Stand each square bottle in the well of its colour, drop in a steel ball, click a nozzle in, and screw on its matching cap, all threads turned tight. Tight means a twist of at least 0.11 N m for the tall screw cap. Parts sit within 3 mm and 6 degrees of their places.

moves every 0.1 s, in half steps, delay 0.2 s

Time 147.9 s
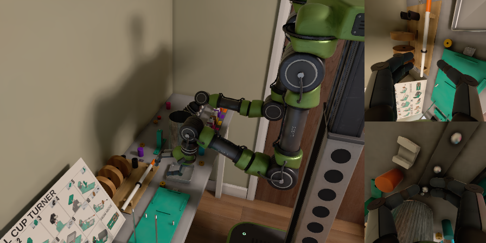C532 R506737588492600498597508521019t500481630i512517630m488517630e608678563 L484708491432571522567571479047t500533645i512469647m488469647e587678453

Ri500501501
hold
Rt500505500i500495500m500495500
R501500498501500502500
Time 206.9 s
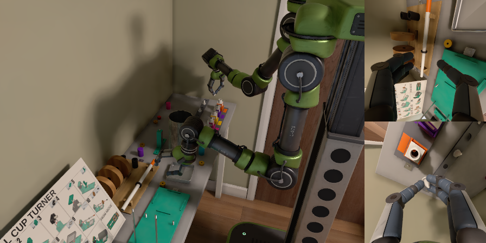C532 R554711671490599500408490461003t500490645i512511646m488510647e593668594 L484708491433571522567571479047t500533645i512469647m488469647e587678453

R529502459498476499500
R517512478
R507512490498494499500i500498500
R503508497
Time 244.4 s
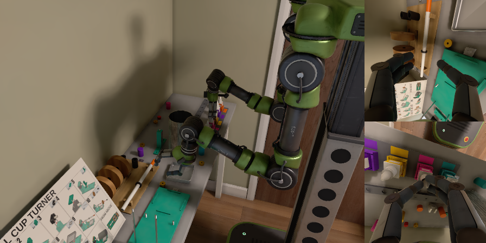C532 R541716610500599489504489401004t500489645i512508646m488510646e617678560 L484708491433571522567571479047t500533645i512469647m488469647e587678453

hold
hold
hold
hold
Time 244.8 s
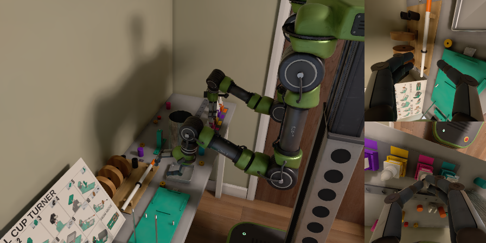C532 R541716610500599489504489401004t500489645i512508646m488510646e617678560 L484708491433571522567571479047t500533645i512469647m488469647e587678453

hold
hold
hold
hold
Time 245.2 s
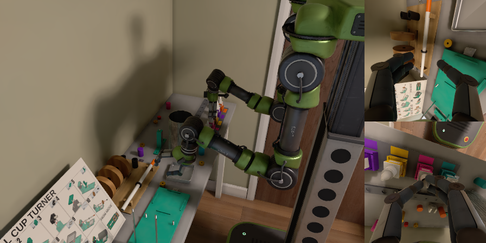C532 R541716610500599489504489401004t500489645i512508646m488510646e617678560 L484708491433571522567571479047t500533645i512469647m488469647e587678453

hold
Rt500502499i500497499
hold
Rt500502500i500498500
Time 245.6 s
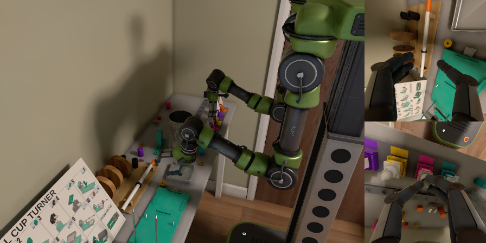C532 R541716610500599489504489401004t500488645i512508646m488510646e617678560 L484708491433571522567571479047t500533645i512469647m488469647e587678453

Rt500501500i500499500m500499500
Rt500499500i500501500m500501500
Rt500498500i500503500m500503500
Rt500497500i500504500m500504500
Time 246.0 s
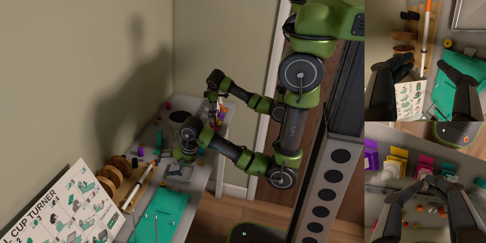C532 R541716610500599489504489401004t500488645i512508646m488510646e617678560 L484708491433571522567571479047t500533645i512469647m488469647e587678453

Rt500495500i500506500m500506500
Rt500488500i500517501m500515501
Rt500486500i500523501m500519501
Ri500522501m500513501
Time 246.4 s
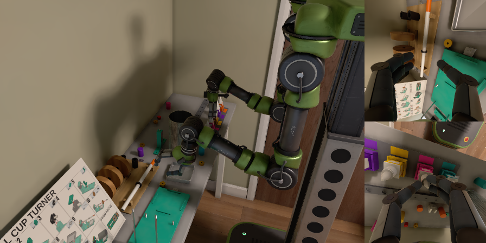C532 R541717610500599489504489401012t500484645i512511645m488514646e617678560 L484708491433571522567571479047t500533645i512469647m488469647e587678453

Rt500494500i500508500m500506500
Ri500499500
hold
hold
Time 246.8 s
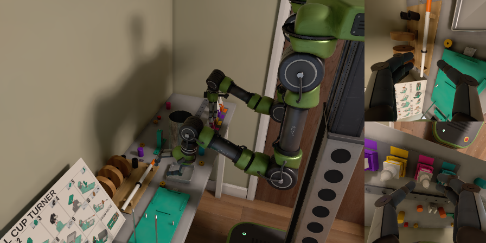C532 R541717610500599489504489401042t500471645i512531646m488529647e617678560 L484708491433571522567571479047t500533645i512469647m488469647e587678453

R501494498
R501486498
R500468500
R495452503
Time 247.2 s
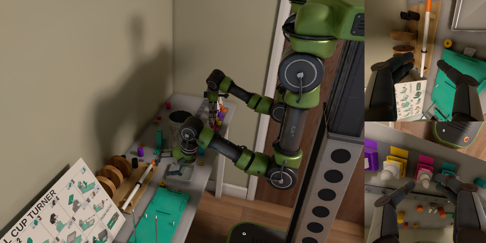C532 R541716610500599489504489401041t500471645i512528646m488529647e617678560 L484708491433571522567571479047t500533645i512469647m488469647e587678453

R474450515496498499500
R446458532494494498500
R412478550490490499500
R388498566488488498500
